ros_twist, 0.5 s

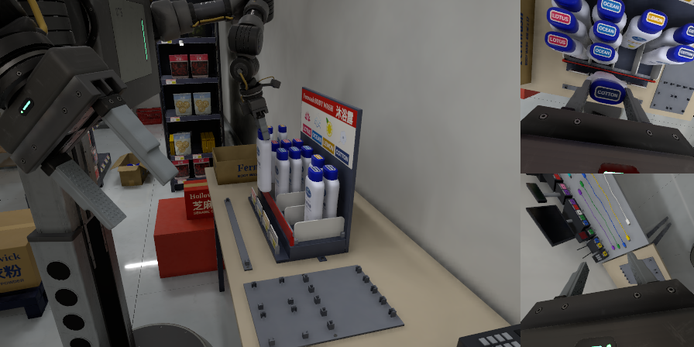R 312 -563 475, 63 -14 -77, -75 16 -64, 70. L 435 201 318, 25 7 -97, 23 -97 -1, 57. Base. Camera 430 -843 607, -1 93 -38, 100 0 -1

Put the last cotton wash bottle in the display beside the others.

right_twist: {linear: {x: 0.000, y: 0.000, z: 0.000}, angular: {x: 0.00, y: 0.00, z: 0.00}}
right_gripper: {position: 0.070}
left_twist: {linear: {x: 0.059, y: -0.225, z: -0.002}, angular: {x: 0.00, y: 0.00, z: 0.00}}
left_gripper: {position: 0.048}
cmd_vel: {linear: {x: 0.000, y: 0.000}, angular: {z: 0.000}}
